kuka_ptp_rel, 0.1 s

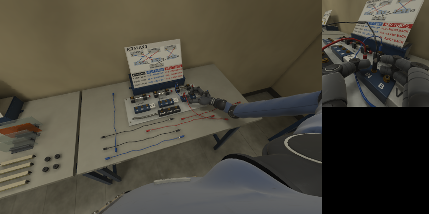R joints 45 70 -102 91 39 20 157, 744 -437 54, 77 63 -14, 64 -77 5, 23, tips 0 -24 159, 15 22 160, -15 22 160. Torso joints 885. Base. Head -16 53. Camera 126 -31 830, 57 -16 -80, -28 -96 0

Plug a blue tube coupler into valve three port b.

GRIP(24.8)
